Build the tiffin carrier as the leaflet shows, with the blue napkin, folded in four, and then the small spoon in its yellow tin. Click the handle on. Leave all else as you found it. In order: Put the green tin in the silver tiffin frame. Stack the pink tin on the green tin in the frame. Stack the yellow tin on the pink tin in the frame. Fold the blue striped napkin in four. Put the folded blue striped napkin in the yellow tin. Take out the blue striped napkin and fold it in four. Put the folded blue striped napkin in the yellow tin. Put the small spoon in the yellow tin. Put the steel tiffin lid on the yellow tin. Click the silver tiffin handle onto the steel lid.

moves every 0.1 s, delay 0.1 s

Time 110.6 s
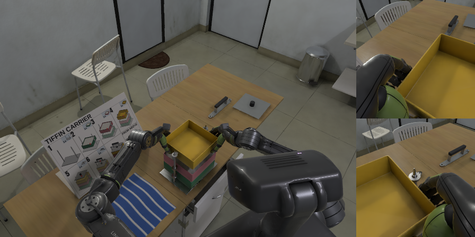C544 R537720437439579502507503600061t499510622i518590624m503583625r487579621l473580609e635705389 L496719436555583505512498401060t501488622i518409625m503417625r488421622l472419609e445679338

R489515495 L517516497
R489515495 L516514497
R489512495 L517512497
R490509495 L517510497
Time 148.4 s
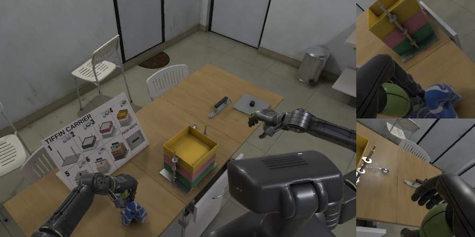C544 R584699437490598518452479585048t515515624i521578625m504579625r487579622l472581609e667659369 L456725377505600496436500423000t513463625i521452625m504450624r487453622l472451609e420664288

L459468483500482501500e499487466
L458470483500481501500e501488468
L459471483500481501500
L460472483499481501500
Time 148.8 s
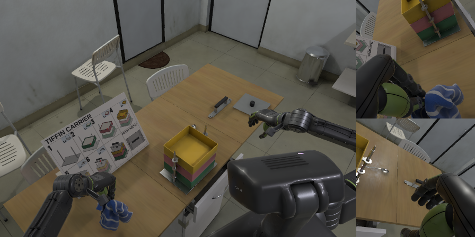C544 R584699437490598518452479585048t515515624i521578625m504579625r487579622l472581609e667659369 L439712370504600498458500409000t513463625i521452625m504450624r487453622l472451609e420659274

L460470484500481501500
L460472484500481501500
L460472483500482501500
L460471483499482502500
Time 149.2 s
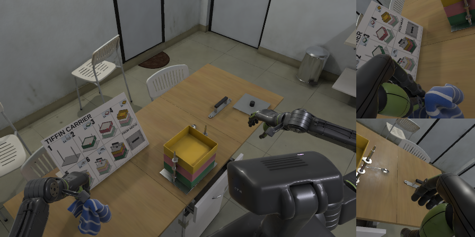C544 R584698437490598518452479585048t515515624i521578625m504579625r487579622l472581609e667659369 L422700363504600499486499401000t513463625i521452625m504450624r487453622l472451609e422658265

L461471484499481502500
L461471484500481501500
L460471484500481501500
L460471483500481502500e501491499
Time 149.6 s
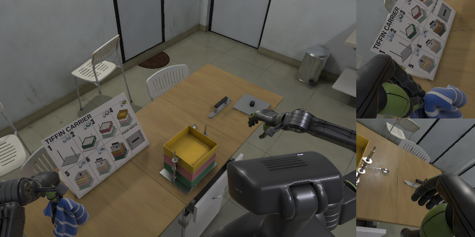C544 R584698437490598518452479585048t515515624i521578625m504579625r487579622l472581609e667659369 L404688356503600500514499401000t513463625i521452625m504450624r487453622l472451609e423657261

L460471484500481502500
L460471484500482502500
L462473485499483501500
L470477488499486501500
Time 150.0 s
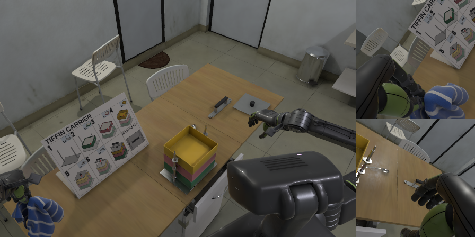C544 R584698437490598518452479585048t515515624i521578625m504579625r487579622l472581609e667659369 L387676349501600500540500409000t513463625i521452625m504450624r487453622l472451609e423653262

L479484491500491501500
L490491495500495501500
hold
hold
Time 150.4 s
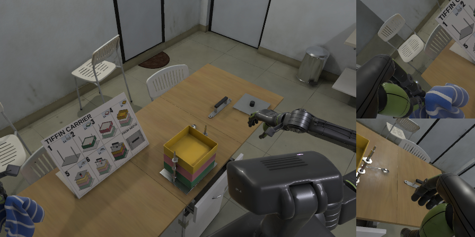C544 R583698437490598518452479585048t515515624i521578625m504579625r487579622l472581609e667659369 L379670346501600500552500414000t513463625i521452625m504450624r487453622l472451609e423652264

L501499500
L500499500
hold
hold
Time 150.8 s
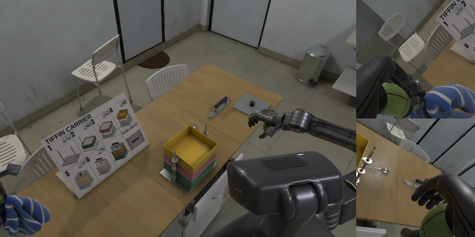C544 R584698437490598518452479585048t515515624i521578625m504579625r487579622l472581609e667659369 L379670346500600500552500414000t513463625i521452625m504450624r487453622l472451609e423652264

B501496501
B502491502
B503485503
B504480504
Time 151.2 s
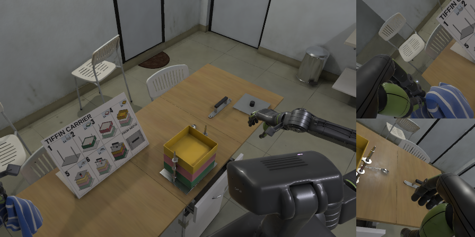C544 R584698438490598518452479585048t515515624i521578625m504579625r487579622l472581609e669659372 L380671347501600500552500414000t513463625i521452625m504450624r487453622l472451609e425652266

B505475505
B506471506
B507466506
B508461507
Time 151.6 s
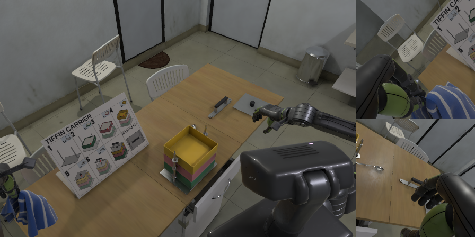C544 R591698446490598518451479584048t515515624i521578625m504579625r487579622l472581609e677659382 L389670352500600500553500415000t513463625i521452625m504450624r487453622l472451609e436652272

B509456509
B510452510
B511449510
B511446511
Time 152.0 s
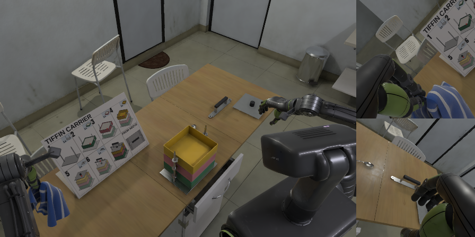C544 R602698460489598518448479583048t515515624i521578625m504579625r487579622l472581609e691659399 L402670360501600500555500417000t513463625i521452625m504450624r487453622l472451609e452652282

B512442512
B513439512
B514436512
B514434513
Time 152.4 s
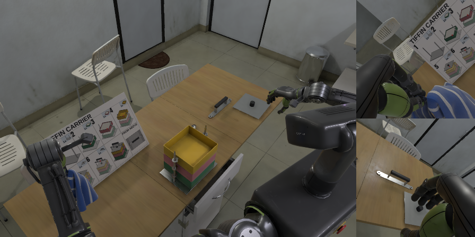C544 R616698478488598517445479581048t515515624i521578625m504579625r487579622l472581609e707659421 L419670372501600500558500419000t513463625i521452625m504450624r487453622l472451609e473652296

B514433513
B515432514
B515430514
B515429514
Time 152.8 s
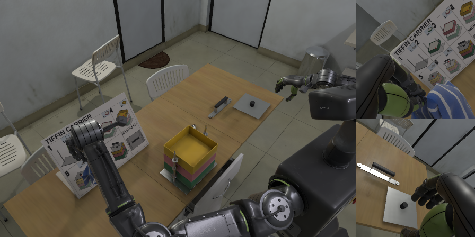C544 R631698501488598517442479579048t515515624i521578625m504579625r487579622l472581609e724659447 L439670386500600500561500421000t513463625i521452625m504450624r487453622l472451609e495652312

B515430514
B515430514
B515430514
B515431513
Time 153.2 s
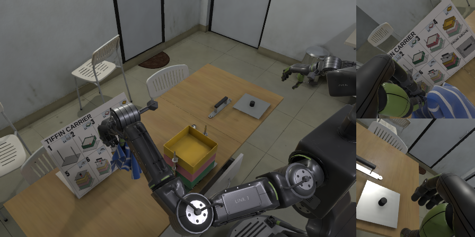C544 R646698525487598516439479576048t515515624i521578625m504579625r487579622l472581609e741659475 L459670402500600500565500424000t513463625i521452625m504450624r487453622l472451609e518652331

B514433513
B514435513
B513437513
B513439512
